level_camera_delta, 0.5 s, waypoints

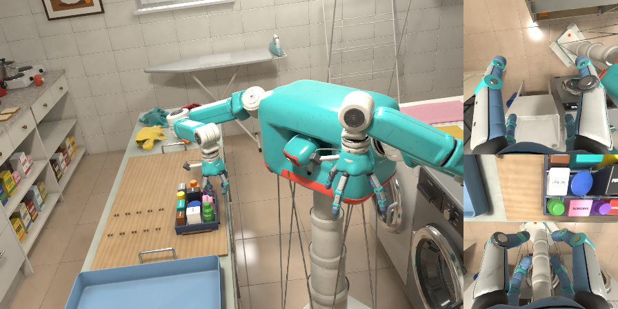R -150 795 1230, 1 100 0, 66 -1 75, 49, tips 0 -31 123, 31 0 123, 0 31 123, -31 0 123. L 218 574 800, 0 100 0, -68 0 74, 126, tips 0 73 123, 73 0 123, 0 -73 123, -73 0 123. Base. Camera 996, -6 47 88, 99 12 0

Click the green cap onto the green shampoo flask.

done
